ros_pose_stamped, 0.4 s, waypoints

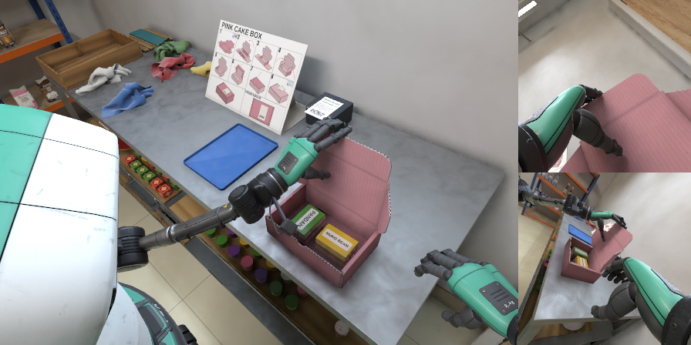R 479 -260 950, 16 40 -90, 36 83 43, 62, tips 15 8 124, 21 85 125, 4 86 126, -12 86 121, -28 88 110. L 588 29 1029, 91 -19 -37, -36 9 -93, 96, tips 15 12 123, 21 -108 123, 4 -106 125, -13 -107 122, -28 -105 102. Base. Camera 136 -258 1510, 45 55 -71, 70 -70 -10
right_pose: {position: {x: 0.4790, y: -0.2596, z: 0.9499}, orientation: {x: 0.195, y: 0.956, z: 0.216, w: 0.041}}
right_gripper: {position: 0.0625}
right_thumb: {thumb_x: 0.0149, thumb_y: 0.0080, thumb_z: 0.1243}
right_index: {index_x: 0.0212, index_y: 0.0853, index_z: 0.1253}
right_middle: {middle_x: 0.0041, middle_y: 0.0857, middle_z: 0.1255}
right_ring: {ring_x: -0.0125, ring_y: 0.0861, ring_z: 0.1214}
right_little: {little_x: -0.0280, little_y: 0.0878, little_z: 0.1096}
left_pose: {position: {x: 0.5877, y: 0.0295, z: 1.0289}, orientation: {x: -0.518, y: 0.645, z: -0.435, w: 0.355}}
left_gripper: {position: 0.0960}
left_thumb: {thumb_x: 0.0149, thumb_y: 0.0120, thumb_z: 0.1230}
left_index: {index_x: 0.0212, index_y: -0.1084, index_z: 0.1232}
left_middle: {middle_x: 0.0038, middle_y: -0.1065, middle_z: 0.1252}
left_ring: {ring_x: -0.0128, ring_y: -0.1068, ring_z: 0.1216}
left_little: {little_x: -0.0277, little_y: -0.1047, little_z: 0.1020}
base: {forward: 0.0000, left: 0.0000, turn_left: 0.000}

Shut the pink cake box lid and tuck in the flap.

right_pose: {position: {x: 0.4793, y: -0.2596, z: 0.9496}, orientation: {x: 0.195, y: 0.956, z: 0.216, w: 0.041}}
right_gripper: {position: 0.0628}
right_thumb: {thumb_x: 0.0149, thumb_y: 0.0078, thumb_z: 0.1243}
right_index: {index_x: 0.0212, index_y: 0.0857, index_z: 0.1253}
right_middle: {middle_x: 0.0042, middle_y: 0.0858, middle_z: 0.1255}
right_ring: {ring_x: -0.0124, ring_y: 0.0862, ring_z: 0.1214}
right_little: {little_x: -0.0277, little_y: 0.0871, little_z: 0.1095}
left_pose: {position: {x: 0.5336, y: 0.0287, z: 1.0088}, orientation: {x: -0.519, y: 0.647, z: -0.432, w: 0.354}}
left_gripper: {position: 0.0915}
left_thumb: {thumb_x: 0.0150, thumb_y: 0.0121, thumb_z: 0.1234}
left_index: {index_x: 0.0213, index_y: -0.1013, index_z: 0.1254}
left_middle: {middle_x: 0.0038, middle_y: -0.1066, middle_z: 0.1252}
left_ring: {ring_x: -0.0127, ring_y: -0.1069, ring_z: 0.1216}
left_little: {little_x: -0.0277, little_y: -0.1050, little_z: 0.1021}
base: {forward: 0.0000, left: -0.0001, turn_left: 0.000}
